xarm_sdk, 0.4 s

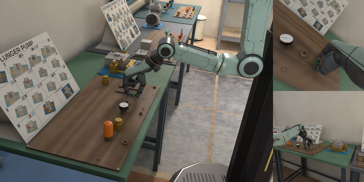R 491 -41 827, 0 0 -100, 96 -27 0, 9, tips 20 36 148, 21 77 150, 8 52 89, -13 48 80. Base. Camera 496 1088 1458, -2 -88 -48, -100 -1 6
arm.set_servo_cartesian([490.9, -41.1, 827.4, 179.9, -0.1, 74.2])
arm.set_gripper_position(69)
arm.move_thumb(19.7, 36.0, 148.2)
arm.move_index(21.0, 76.9, 150.0)
arm.move_middle(7.8, 52.0, 89.1)
arm.move_ring(-13.4, 48.4, 79.6)
base.move(0.0, 0.0, 0.0)

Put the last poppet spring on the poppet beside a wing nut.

arm.set_servo_cartesian([490.9, -41.0, 827.4, 179.9, -0.1, 74.2])
arm.set_gripper_position(9)
arm.move_thumb(18.8, 40.9, 148.2)
arm.move_index(21.5, 69.7, 150.1)
arm.move_middle(7.4, 52.3, 89.0)
arm.move_ring(-13.3, 48.7, 79.5)
